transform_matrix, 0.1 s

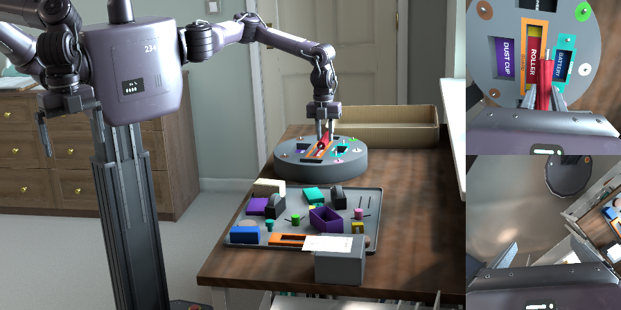R 399 -314 400, 0 0 -100, 0 100 0, 110. L 189 628 128, 0 0 -100, 84 54 0, 29. Base. Camera 1628 -737 778, -78 53 -33, 58 81 -9
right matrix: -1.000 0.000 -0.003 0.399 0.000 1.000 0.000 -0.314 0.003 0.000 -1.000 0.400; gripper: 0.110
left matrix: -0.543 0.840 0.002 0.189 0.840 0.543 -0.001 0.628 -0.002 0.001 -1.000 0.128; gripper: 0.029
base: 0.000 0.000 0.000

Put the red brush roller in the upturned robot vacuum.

right matrix: -1.000 0.000 -0.001 0.398 0.000 1.000 0.001 -0.314 0.001 0.001 -1.000 0.400
left matrix: -0.528 0.849 0.001 0.154 0.849 0.528 -0.002 0.642 -0.003 -0.001 -1.000 0.119; gripper: 0.000
